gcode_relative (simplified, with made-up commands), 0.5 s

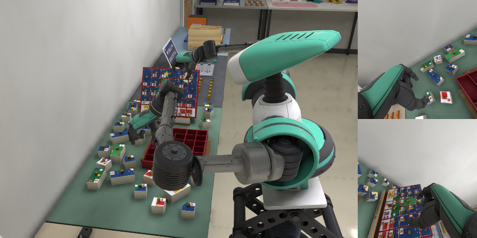R 427 -456 283, 18 -41 -89, 89 -31 33, 35, tips 15 12 125, 15 79 125, 6 43 74, -10 40 66, -21 39 60. L 495 9 197, 0 0 -100, -99 -15 0, 35, tips 15 -12 125, 15 -79 125, 6 -43 74, -10 -40 66, -22 -39 60. Base. Camera 214 1015 826, 13 -88 -46, -99 -15 0

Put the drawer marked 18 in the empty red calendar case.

T1 G91 G1 X68.9 Y-50.0 Z-16.6 A-15.5 B-7.0 C-12.5 S15.9
T1 M100 (thumb) -0.2 6.7 0.2
T1 M100 (index) 0.0 -9.3 0.2
T2 G91 G1 X0.8 Y41.9 Z-86.2 A0.2 B0.0 C5.0 S16.2
T2 M100 (thumb) -0.2 -6.7 0.2
T2 M100 (index) 0.1 8.3 0.2
